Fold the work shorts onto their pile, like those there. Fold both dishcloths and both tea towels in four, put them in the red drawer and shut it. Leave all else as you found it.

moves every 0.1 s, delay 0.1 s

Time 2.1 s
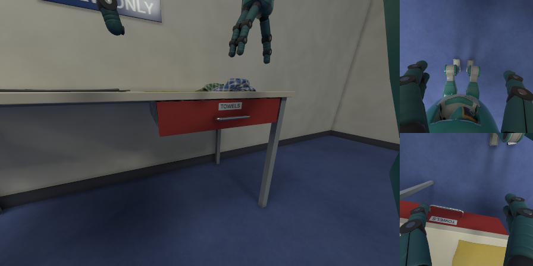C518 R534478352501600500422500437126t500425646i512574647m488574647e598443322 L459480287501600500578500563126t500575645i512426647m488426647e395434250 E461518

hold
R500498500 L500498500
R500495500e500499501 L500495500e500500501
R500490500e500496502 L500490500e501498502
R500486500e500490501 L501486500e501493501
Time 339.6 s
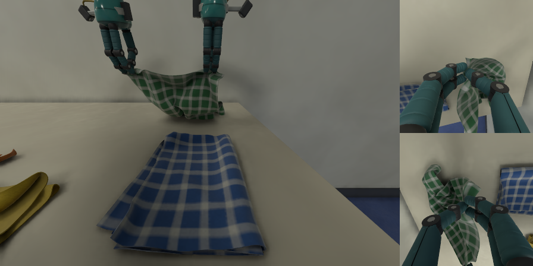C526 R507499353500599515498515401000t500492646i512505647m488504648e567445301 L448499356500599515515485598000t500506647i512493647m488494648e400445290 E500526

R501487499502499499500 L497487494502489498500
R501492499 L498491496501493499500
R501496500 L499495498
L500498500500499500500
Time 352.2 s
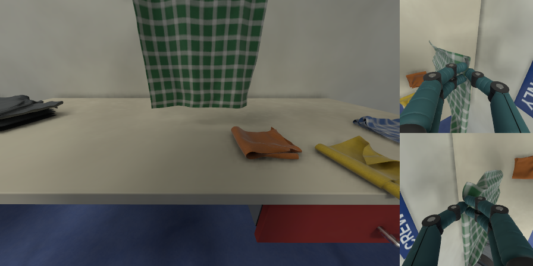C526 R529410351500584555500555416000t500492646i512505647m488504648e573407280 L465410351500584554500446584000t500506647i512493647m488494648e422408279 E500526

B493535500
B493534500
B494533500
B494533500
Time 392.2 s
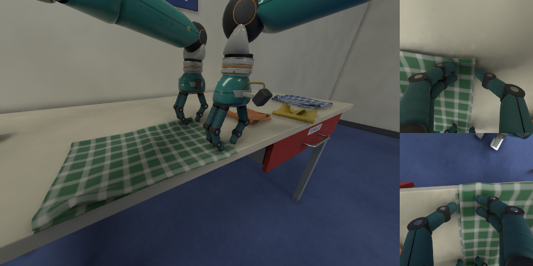C526 R516541323496600498415496447032t500475645i512524647m488524647e585462299 L492540361495600497585506552031t500525645i512476646m488477647e453471302 E500526

Rt500502501i500496500m500496500 Lt500496500i500503500m500505499
R498502499t500504500i500495500m500495500 L498501499i500504500
R497503498t500504500i500495500m500495500 L497502498t500496500i500504500m500505500
R496503497t500505500i500495500m500495500 L496502498t500496500i500504500m500504500
R496503497t500505500i500495500m500495500 L496501498t500496500i500504500m500504500
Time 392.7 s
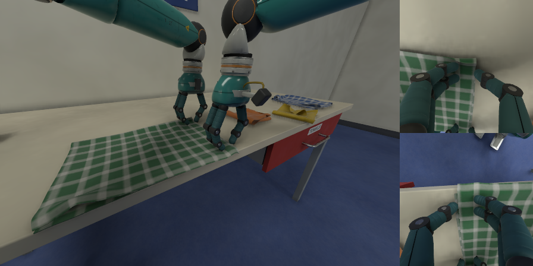C526 R515541323497600498415496447025t500478645i512519646m488519647e584462299 L491540361495600497585506552023t500521645i512480646m488482646e450470302 E500526

R497503497i500495500m500495500 L496501499t500496500i500504500m500505500
R497503497t500505500i500496500m500495500 L496502499t500496500i500504500m500504500
R496503497t500505500i500495500m500495500 L497502498t500496500i500504500m500505500
R496503497t500505500m500495500 L497502498t500496500i500504500m500505500
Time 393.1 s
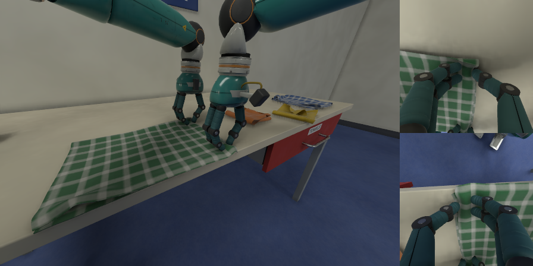C526 R514541322497600499415497447017t500480646i512515646m488514647e583462299 L490540360495600497585506552015t500518645i512484646m488486646e449470303 E500526

R497503497t500505500i500495500m500495500 L496502499t500496500m500505500
R497503497t500506500i500495500m500495500 L496502499t500496500i500504501m500505500
Rt500506499i500495500m500495500 L496502499t500495500m500505500
R498504498t500507499i500495500m500494500 L497502499t500495500i500504501m500505500
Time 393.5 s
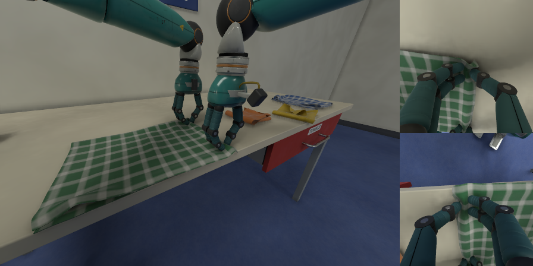C526 R513541321497600499415497447008t500484646i512509647m488508647e582462300 L489540359495600497585506552006t500514646i512490646m488492647e446470303 E500526

R498504498t500507499i500495500m500494500 Lt500494500i500505500m500506500
Rt500502499i500495500m500493499 Lt500494500i500505500m500506500
Ri500495500m500498499 Lt500498499i500506500
Rt500505498i500499499m500496498 Li500507499
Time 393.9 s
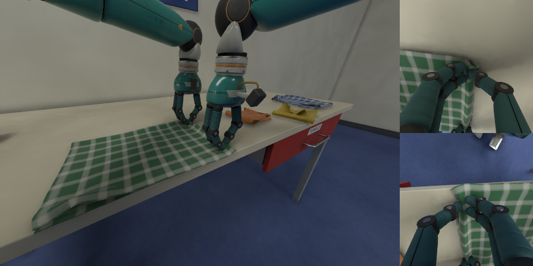C526 R512541321497600499415496447003t500484647i512504647m488505648e582462300 L488540359495600497585506552001t500512647i512492647m488496648e446470303 E500526

Rt500510497i500497498m500494497 Lt500494498i500503499
Rt500514495i500495497m500492496 Lt500489496i500505497m500506497
Rt500514495i500494497m500491496 Lt500486495i500507496m500508496
Rt500512495 Lt500485494i500509496m500509496
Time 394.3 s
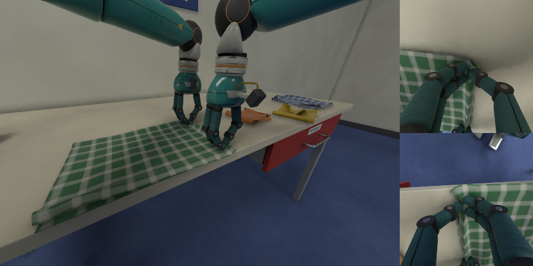C526 R512541321497600499415496447000t500487646i512503646m488504646e582462300 L488540359495600497585506552000t500512647i512494647m488498647e445470303 E500526

Lt500486494
R500503499
R500501499 L499500500500500500500m500509496
R500497499500500499500 L499497500501500499500
R499493499 L499493500501500498500
R499489499500500498500 L499489500501500498500
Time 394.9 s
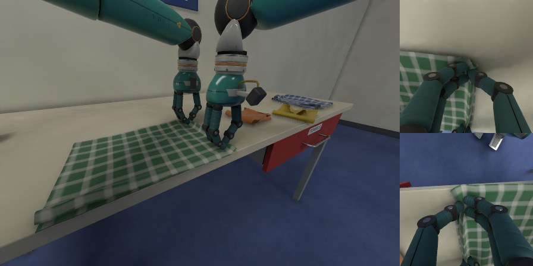C526 R512540321497600499415497447000t500487646i512503646m488503646e582461300 L488539359496600498585505552000t500511647i512494647m488498647e444469303 E500526

R499487499501501498500 L500488499501500498500
R499487499 L500489499501500498500
R499490500500500499500 L500492500501500498500
R499494500 L499495500
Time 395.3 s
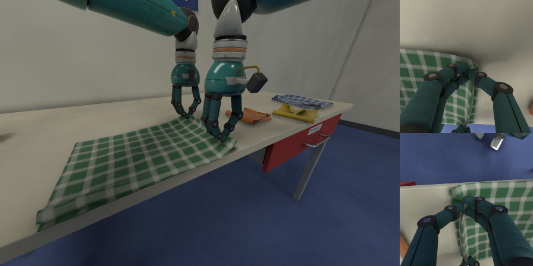C526 R512534320499600500415499448000t500487646i512503646m488503646e581458300 L488534359499600500585501552000t500511647i512494647m488497647e439466303 E500526

L499498500
R500499500 L500499500
hold
hold
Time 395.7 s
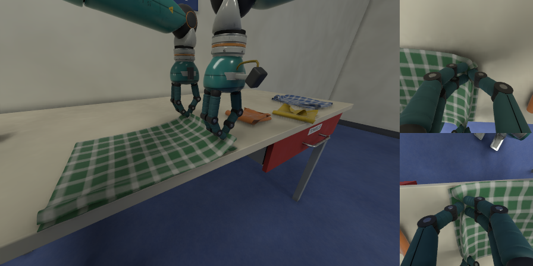C526 R511533320500600500415500448000t500487646i512503646m488503647e581457300 L488533359500600500585501552000t500511647i512494647m488497647e439465303 E500526

hold
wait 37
R500500500501500500500
hold
hold
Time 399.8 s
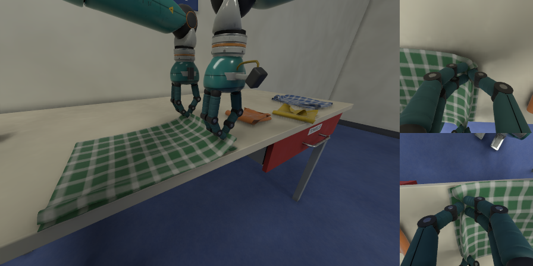C526 R511533320500600500415500448000t500488646i512503646m488503647e581457300 L488533359500600500585501552000t500511647i512494647m488497647e439465303 E500526

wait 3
R498494498 L498494498
R495488496 L495488496
R491481494 L491481495
R488477492 L488477492500500499500
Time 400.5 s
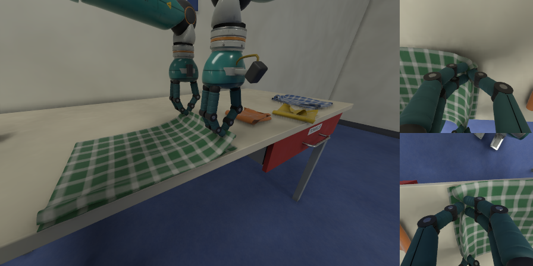C526 R510530320500600501415500448000t500488645i512503646m488503647e581456300 L487530358499600500585501552000t500511647i512494647m488497647e437464303 E500526

R485476491500500499500 L485476491501500499500
R484479490500500498500 L484478490501500498500
R482481489501500496500e479483502 L482480489501500497500
R480481488503500495500 L480481488502500496500
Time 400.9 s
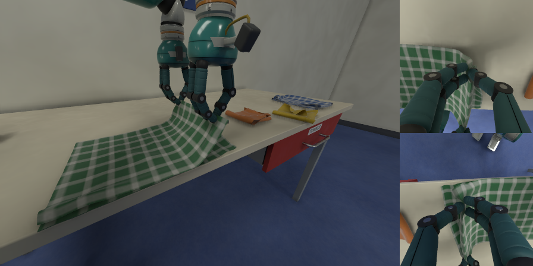C526 R503519315502600501415502448000t500488645i512503646m488503647e573448300 L480519354502600502585498552000t500511647i512494647m488497647e422457301 E500526

R478484487503500495500 L478484487503500495500e463488488
R478487486503500495500 L477487486503500494500
R477490485503500494500 L476490485503500494500
R476493484503500494500 L475493485503500495500
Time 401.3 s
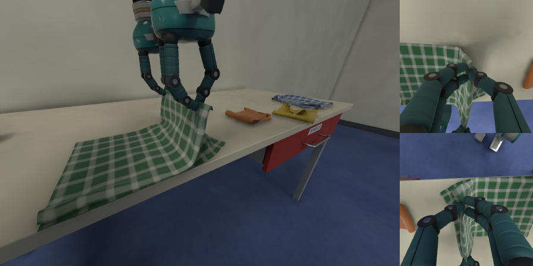C526 R495513310509599506415510448000t500488645i512503646m488503647e563443301 L471513348509599506585489552000t500511647i512494647m488497647e409453296 E500526

R475495484503500495500 L475494485503500495500
R475496484503500495500 L475496485503500494500
R475499484503500494500 L475500485503500494500
R474503484503500495500 L475502485503500495500
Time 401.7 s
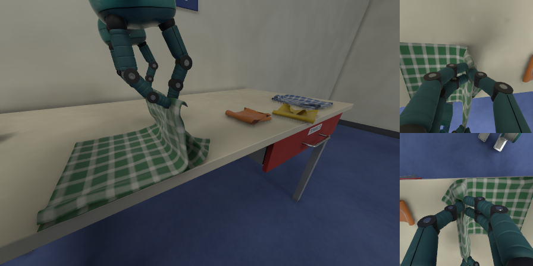C526 R483510303518598511417521449000t500488645i512503646m488503647e543440299 L459510341518598512583478551000t500511647i512494647m488497647e389452284 E500526

R475505485504500495500 L474505485502500495500
R475507485504500495500 L475507485502500495500
R476509485503500495500 L476509485503500495500
R477512485502500495500 L477511486503500495500
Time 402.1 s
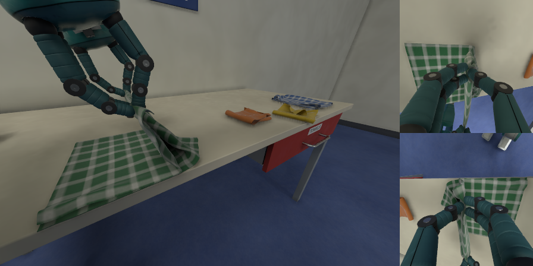C526 R473512297525595516418530450000t500488645i512503646m488503647e531440296 L450512335525596516581471550000t500511647i512494647m488497647e380453275 E500526

R478514486503500496500 L478514487503500495500
R479517487503499496500 L478517487502500495500
R480519487503499496500 L479519487502501496500
R481520488502500496500 L481520489503500496500
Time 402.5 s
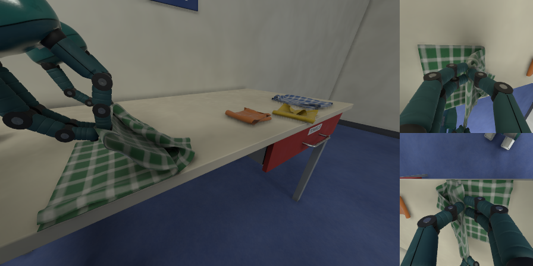C526 R463518291532593520421538451000t500488645i512503646m488503647e516444290 L440518329532593520579462549000t500511646i512494647m488497647e371454263 E500526

R483521489502500497500 L482521490502500496500
R484523490502500497500 L483522490502500496500
R485524490502500497500 L485524490502500497500
R486524491502500497500 L486524491502500497500
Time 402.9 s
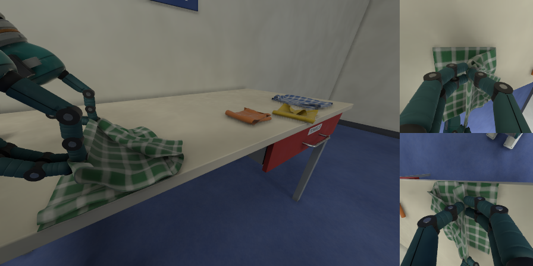C526 R455529286538590523424545453000t500488645i512503646m488503647e501454280 L431529324538589524576455547000t500511646i512494647m488497647e365455252 E500526

R490519494502500498500 L489519494
R494512496501500499500 L493512497501500499500
R498506498 L497506499501500499500
hold
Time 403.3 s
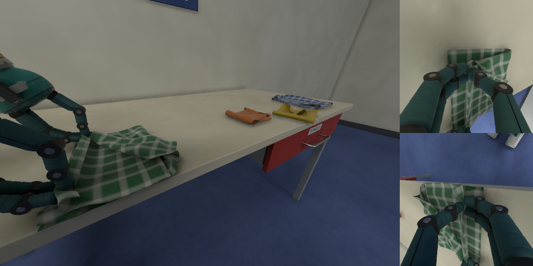C526 R451536283541588525425548454000t500488645i512503646m488503647e497459276 L427536321540588525575452546000t500511646i512494647m488497647e364455250 E500526

L500500500
hold
hold
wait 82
R499500499 L498500501
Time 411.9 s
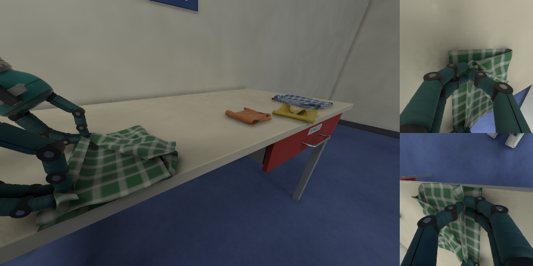C526 R451536283541588525425548454000t500488645i512503646m488504647e497459276 L427536321541588525575452546000t500511646i512494647m488497647e364455250 E500526

R497501498 L496500501
R497501497 L494500501
R497501497 L494500501
hold
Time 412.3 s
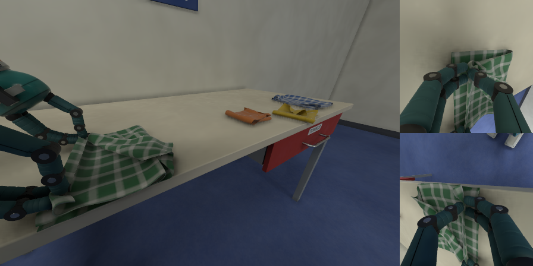C526 R450537283540588525425548454000t500488645i512503646m488504647e496459275 L425536321541588525575452546000t500511646i512494647m488497647e364455249 E500526

R500500498
hold
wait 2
R501500499498500503500t500508496i500496498m500494497
R501499499496500507500t500500499i500506500m500505499
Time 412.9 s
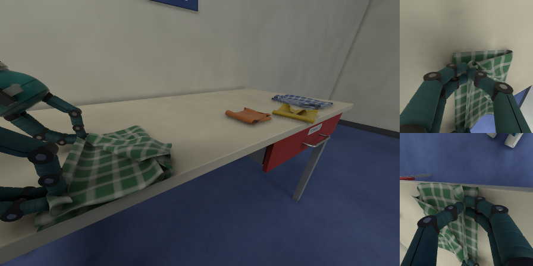C526 R449537282540588525425548454000t500488645i512503646m488504647e495459275 L425536321541588525575452546000t500511646i512495647m488497647e364455249 E500526

R501499499495500508500t500491500i500516501m500516500
R501500500494500508500t500487501i500519501m500520501
R500499501494501509500
R500499501495501509500m500508500
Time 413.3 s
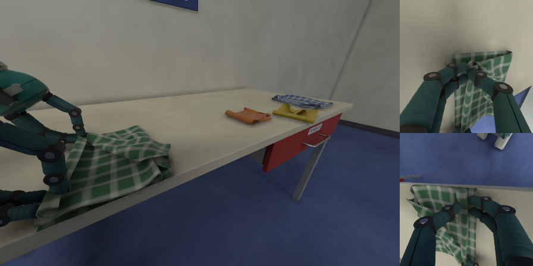C526 R449537282530593519421536451018t500481645i512516647m488516647e501458281 L425536322541588526575452546000t500511646i512495647m488497647e364455249 E500526

R501500501495500508500
R501500501495500508500
R500500501495500508500
R500500500495500508500
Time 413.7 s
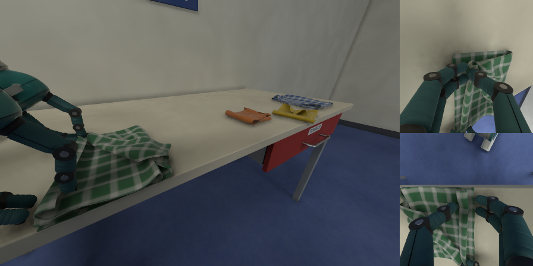C526 R449537282518598511417521449031t500476646i512524647m488524647e509457287 L425536322541588526575452546000t500511646i512495647m488497647e364455249 E500526

R501500500497500505500
hold
hold
hold
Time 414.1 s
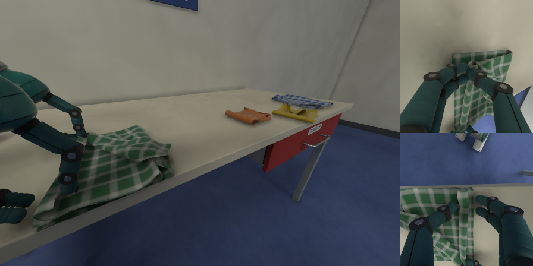C526 R449537282510599507415512448031t500475646i512524647m488524647e514458291 L425536322541588525575452546000t500511646i512495647m488497647e364455249 E500526

R501499503498500503500
R502499507496500506500
R504499510494500510500
R504499512492500513500
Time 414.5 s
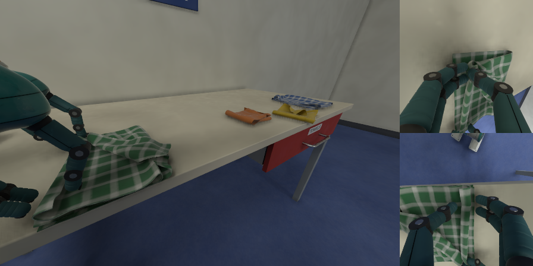C526 R450536284501600501415502448031t500475646i512524647m488524647e520459295 L425536322541588525575452546000t500511646i512495647m488497647e364455249 E500526

R503500511492500513500
R501502508492500513500
R499502505493500511500
R496501502494500509500
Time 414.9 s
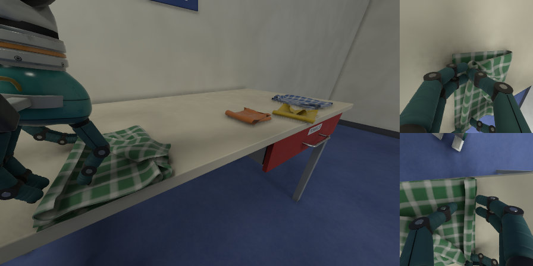C526 R450537288483598489417480449031t500475646i512524647m488524647e533465300 L425536322541588525575452546000t500511646i512495647m488497647e364455249 E500526

R492501497496500506500
R489500493498500503500
R488498491
R488497492
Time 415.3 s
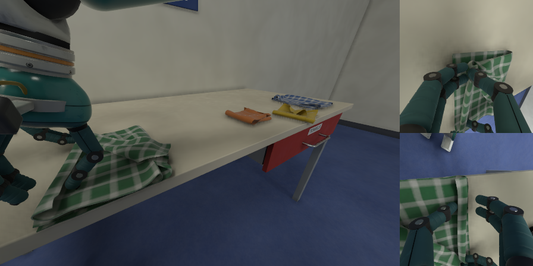C526 R446537286477596486418473450031t500475646i512524647m488524647e533467300 L425536322541588525575452546000t500511646i512495647m488497647e364455249 E500526

R488496493502500498500
R488495493503500496500
R488497492503500494500
R488499492504500493500
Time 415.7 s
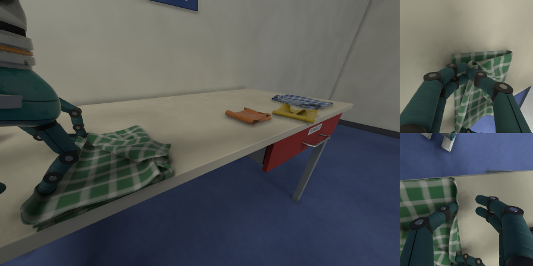C526 R441535282481597488417478449031t500475646i512524647m488524647e526465297 L425536322541588525575452546000t500511646i512495647m488497647e364455249 E500526

R488501492504500494500
R488502492504500494500
R492500495504500494500
R497496498504500494500
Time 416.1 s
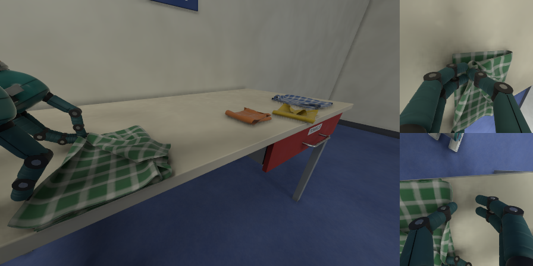C526 R436535279492600495415490448031t500475646i512524647m488524647e513462291 L425536322541588525575452546000t500511646i512495647m488497647e364455249 E500526

R500491500503500495500
R500486500503500495500
R500487500503500496500
R500491500
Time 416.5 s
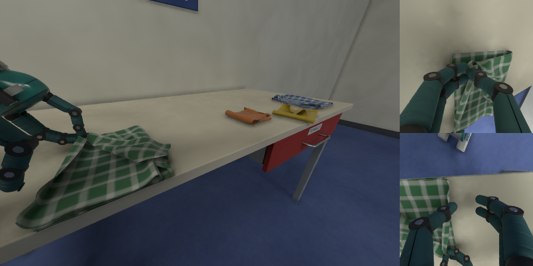C526 R436530279499600500415499448031t500475646i512524647m488524647e509458288 L425536322541588525575452546000t500511646i512495647m488497647e364455249 E500526

R500495500500500499500
hold
hold
hold
R506495504500497500500
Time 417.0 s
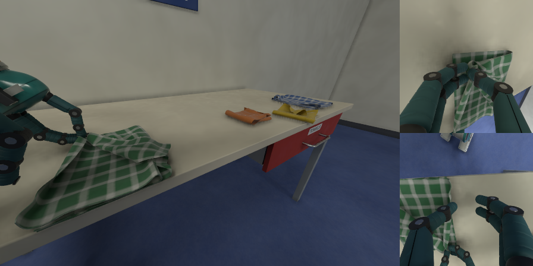C526 R436529279500600500415500448031t500475646i512524647m488524647e509457287 L425536322541588525575452546000t500511646i512495647m488497647e364455249 E500526

R512490509500494500500
R518484514501492500500
R522482517501489500500
R524483520500488500500
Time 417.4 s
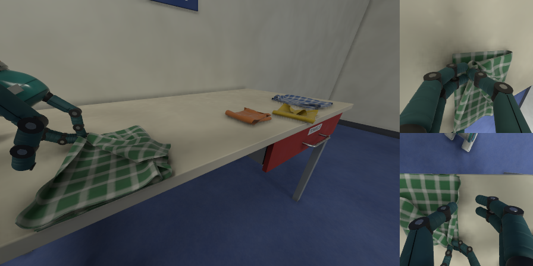C526 R441525283500600500419500441031t500475646i512524647m488524647e514454290 L425536322541588525575452546000t500511646i512495647m488497647e364455249 E500526

R524487521499488500500
R523492522500487500500
R523496524500486500500
R523499526500486499500
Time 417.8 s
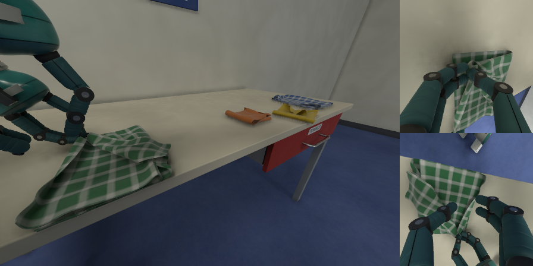C526 R452519293500600500434500425031t500475646i512524647m488524647e528451297 L425536322541588525575452546000t500511646i512495647m488497647e364455249 E500526

R523500527500485499500
R523500527500485500500
R523500527501485500500
R522500526501485500500
